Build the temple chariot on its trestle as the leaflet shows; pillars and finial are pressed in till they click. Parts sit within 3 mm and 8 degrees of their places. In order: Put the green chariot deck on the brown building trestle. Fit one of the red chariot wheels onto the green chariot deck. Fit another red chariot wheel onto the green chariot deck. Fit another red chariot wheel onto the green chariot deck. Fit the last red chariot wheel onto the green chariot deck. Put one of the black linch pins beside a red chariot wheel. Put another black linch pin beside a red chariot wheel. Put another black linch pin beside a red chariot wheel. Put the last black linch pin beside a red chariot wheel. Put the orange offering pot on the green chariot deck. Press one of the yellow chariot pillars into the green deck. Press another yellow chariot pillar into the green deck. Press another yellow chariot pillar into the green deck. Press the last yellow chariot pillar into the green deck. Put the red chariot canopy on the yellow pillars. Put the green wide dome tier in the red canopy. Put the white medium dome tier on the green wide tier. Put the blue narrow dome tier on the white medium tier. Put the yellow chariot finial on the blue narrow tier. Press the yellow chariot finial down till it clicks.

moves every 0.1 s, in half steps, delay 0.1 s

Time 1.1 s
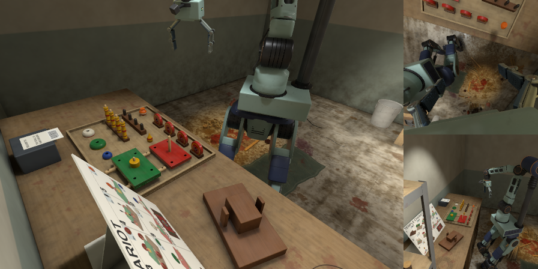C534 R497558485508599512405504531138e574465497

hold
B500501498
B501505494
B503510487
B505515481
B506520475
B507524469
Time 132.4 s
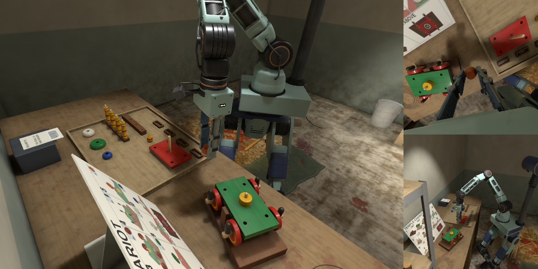C534 R518596374500600500456500590034e511490453

R562484407498506499500
R561484409498508499500
R558490414498508499500
R550498424
R531510450497502501500
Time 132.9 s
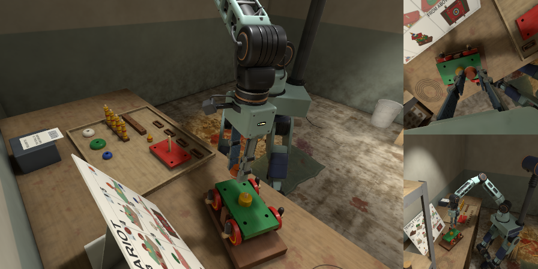C534 R534592350500600500462500593034e517496431

R515520476
hold
R500506500
hold
hold
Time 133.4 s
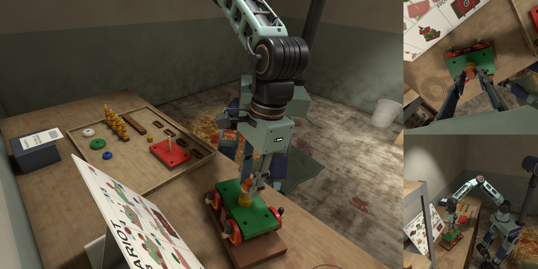C534 R538595345500600499463501593034e518497428

hold
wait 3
R500504500
R499508502
R499510502
R498510499
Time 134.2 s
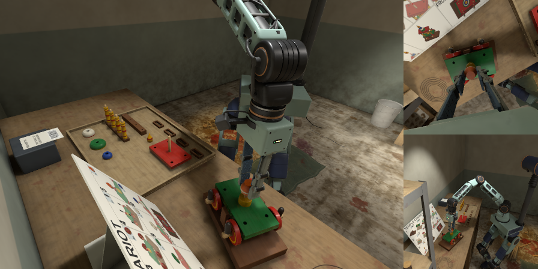C534 R537597345500600499463501593034e517498428

R500510500
R500510500
R500508500
R500508500
R500510500
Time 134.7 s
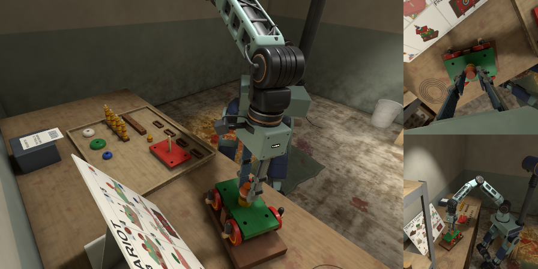C534 R537599345500600499463501593034e517499427

R500508500
hold
hold
R500500500500500500513
hold
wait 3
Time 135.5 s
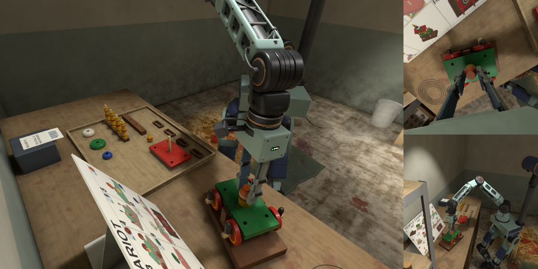C534 R537600345500600499463501593036e517499427

hold
R500498500
R500482500
R498462504
R484444517
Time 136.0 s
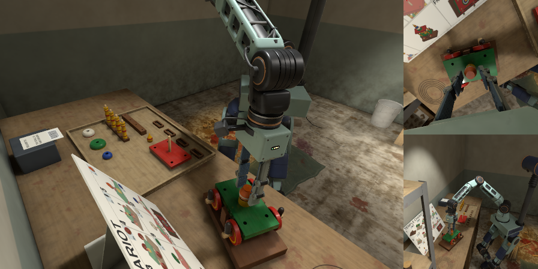C534 R537599345500600499463501593047e517499427

R463440534
R441458552502496501500
R426482565502490501477
R420500571503490499500
R420508571501490498500
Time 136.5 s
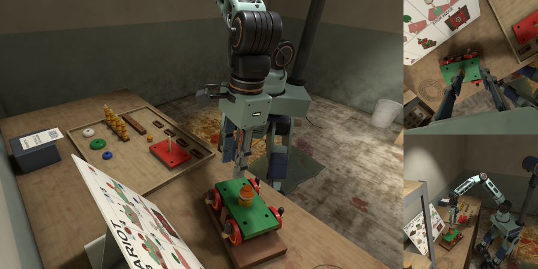C534 R525587355499600499459500591047e515492441

R420512571502490501500
R420510571502492501500
R420510569502492501500
R420510571502492501500
R420512571502492501500
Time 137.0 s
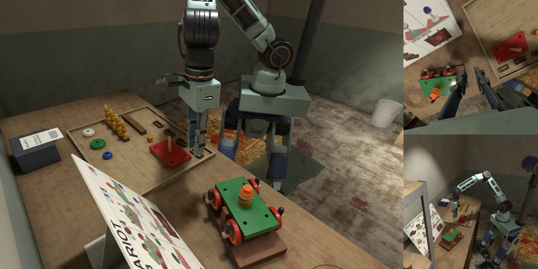C534 R501590376500600499451500587024e507492462

R420510571502492501500
R420510571502492501500e483518556
R419510573502492501500
R422510570500492500500
R420510569502492501500
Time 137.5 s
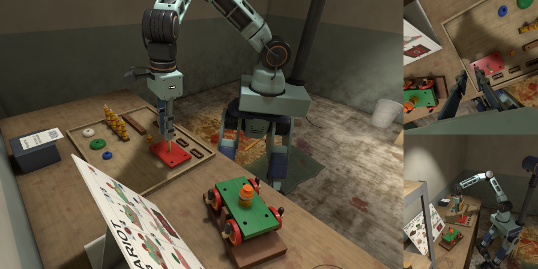C534 R479593394500600500444500583024e503497477

R420510571502492501500
R420510571502492501500
R421510574501492503500
R421510572499492502500
R420510571500492500500
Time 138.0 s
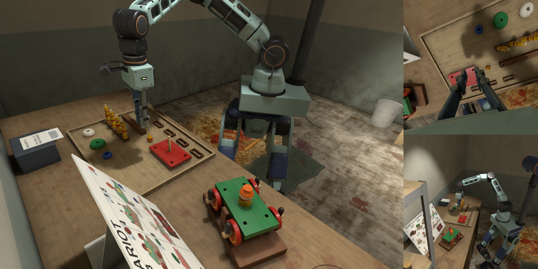C534 R459595411500600500439500579024e501502486

R420512569502492501500
R429516565502492501500
R440518554501494503500
R462522535
R483522514
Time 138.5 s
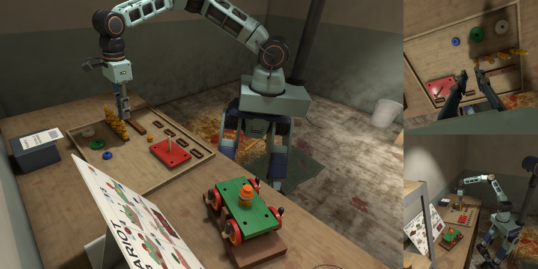C534 R438600429500600500433500574024e497511493

R497516503
R500506500500500500500
hold
hold
hold
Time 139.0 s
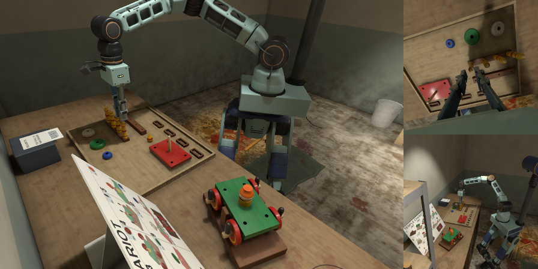C534 R437602430500600500433500574024e496512493

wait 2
R498512499500498500500
R497524501
R499526502
R502516501
R502508501
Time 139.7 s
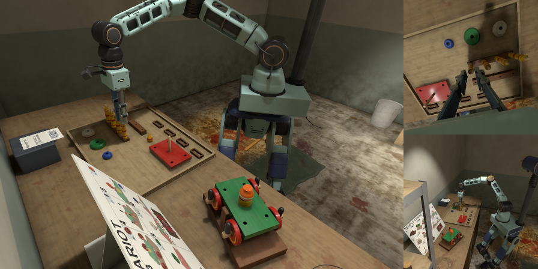C534 R437607430500600500432500573024e496514493

hold
hold
R500500500500500500476
hold
hold
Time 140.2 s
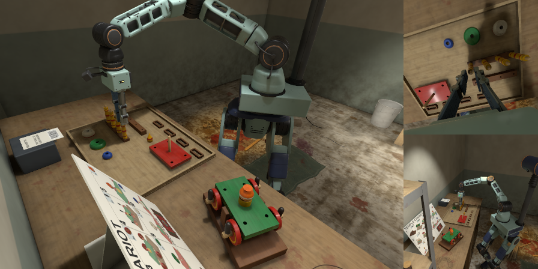C534 R437607430500600500432500573012e495514493

hold
hold
hold
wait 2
R501480498
R505460494
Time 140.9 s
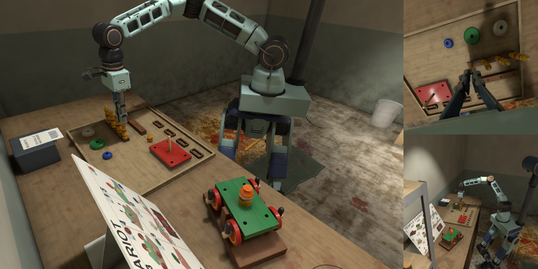C534 R437606430500600500432500573007e496514493

R529452469
R555456441
R570464424500506500500
R574474419500512500500
R577480418501512498500
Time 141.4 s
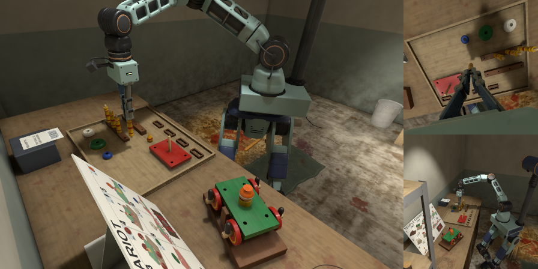C534 R451595416499600500436499576007e500504487

R577482418501510498500
R575482417498508499500
R575480417498508499500
R576480420498508499500
R576482420499508497500
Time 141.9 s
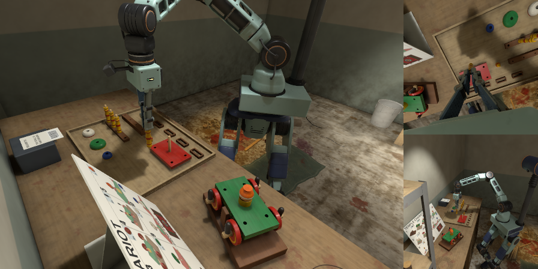C534 R472590394499600501442499582007e503497475

R577482418499508497500
R575482417500508500500e509494442
R574482419500508500500
R577480418498508499500
R577480418498508499500
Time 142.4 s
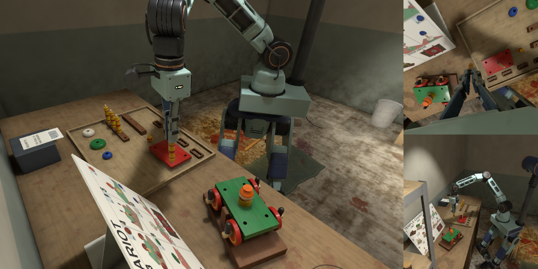C534 R493585373500600501449499586007e506495458

R576482420498508499500
R577482418498508499500
R576482420498508499500
R576482420498508499500
R576482420499508497500
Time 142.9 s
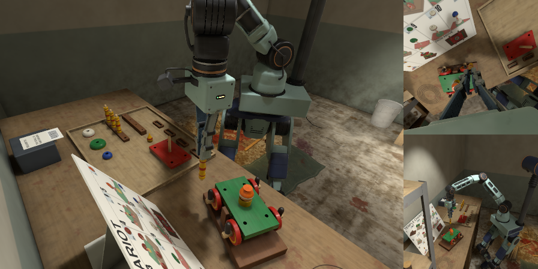C534 R514580351500600500456500590007e513495439

R576486420501512498500
R573492421500512500500
R565510429497508501500
R556526440
R532534464
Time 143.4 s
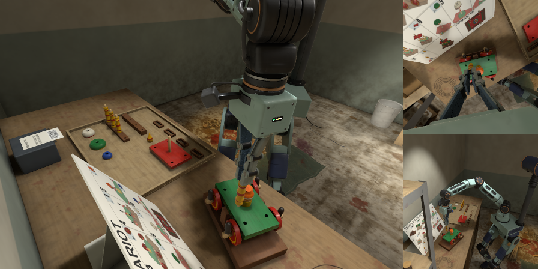C534 R533581332500600501463499593007e522501419

R510530487
R500518500
hold
hold
hold
hold
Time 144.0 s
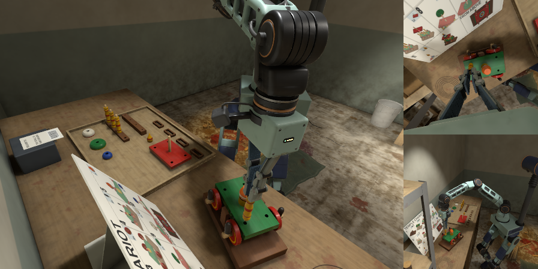C534 R535585330500600500463500593007e522503418

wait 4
R500502500
R499506497
R499508497
R498510499
R500510500
R500510500
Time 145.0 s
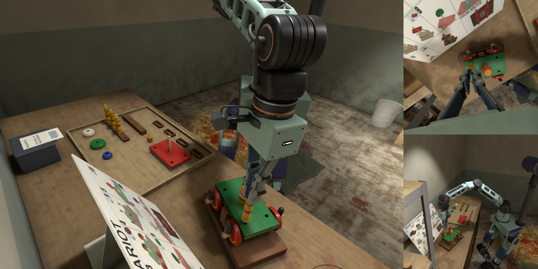C534 R535586330500600500463500593007e522503417

R500510500
R500510500
R500508500
hold
hold
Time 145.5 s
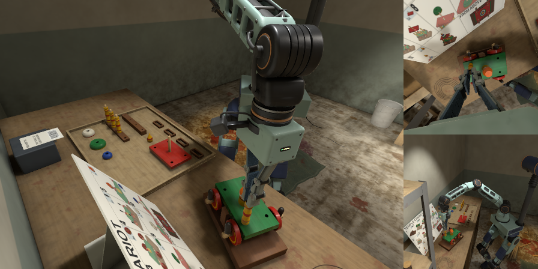C534 R535589330500600500463500593007e521504417

hold
R500508500
R500514500
R500518500
R498522499
R498524499
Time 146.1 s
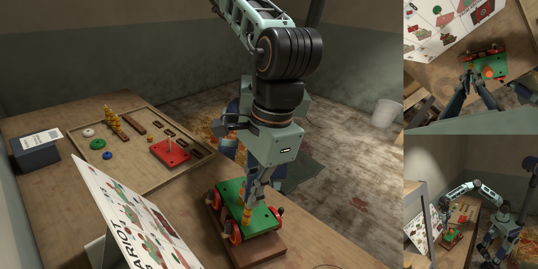C534 R535590330500600499463501593007e521505417

R498520499503500499500
R497510501
R497502501
R497500501
R498498499
